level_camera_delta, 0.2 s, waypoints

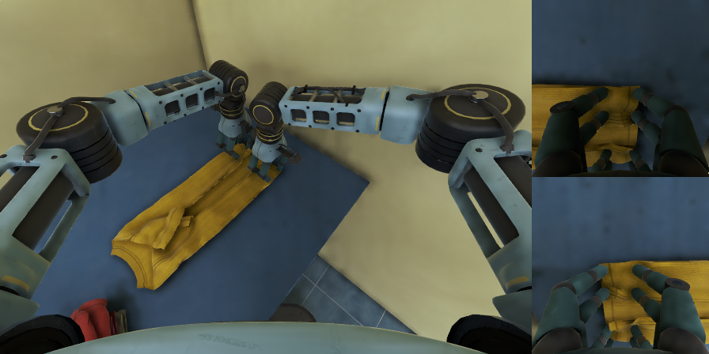R 8 518 374, 0 100 0, -67 0 -74, 31, tips 18 -24 131, 19 23 131, -19 23 131, -19 -24 131. L -83 519 454, 0 100 0, 67 0 74, 32, tips 18 24 131, 19 -24 131, -19 -24 131, -19 24 131. Base. Head 0 56. Camera 536, 0 83 56, 100 0 0

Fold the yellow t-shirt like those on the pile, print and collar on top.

R500503500500500500501t501500501i500501501m500502501r500500500 L500504500500500500501t500501500i500500500m500499500r500501500 B500500500
